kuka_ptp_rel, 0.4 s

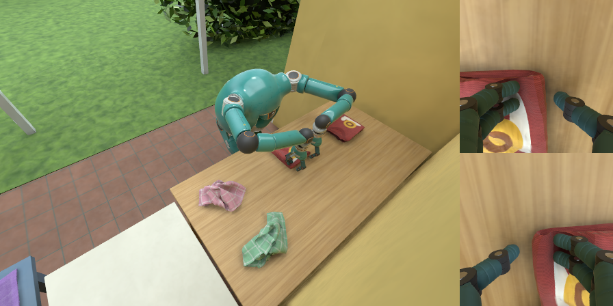R joints 126 59 -88 111 -80 78 79, 473 -84 824, 0 2 -100, -100 2 0, 39, tips 0 -29 145, 12 28 147, -12 27 147. L joints 115 51 -72 110 -87 89 84, 457 44 825, 0 -4 -100, 100 -1 0, 40, tips 0 29 145, 12 -27 146, -12 -28 147. Torso joints 337. Base. Camera 822 -808 1763, -51 40 -76, 60 80 2

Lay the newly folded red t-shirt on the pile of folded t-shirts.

R: PTP_REL {A1 -0.01, A2 -0.03, A3 0.00, A4 -0.08, A5 0.01, A6 0.01, A7 -0.06}
R: GRIP(31.1)
R: SET_thumb({thumb_x 0.0, thumb_y 5.3, thumb_z -0.1})
R: SET_index({index_x 0.0, index_y -6.9, index_z -0.6})
R: SET_middle({middle_x 0.0, middle_y -4.6, middle_z -0.4})
L: PTP_REL {A1 0.06, A2 -0.19, A3 -0.23, A4 0.07, A5 -0.33, A6 0.12, A7 0.24}
L: GRIP(32.6)
L: SET_thumb({thumb_x 0.0, thumb_y -4.0, thumb_z -0.1})
L: SET_index({index_x 0.0, index_y 4.3, index_z -0.3})
L: SET_middle({middle_x 0.0, middle_y 5.7, middle_z -0.3})
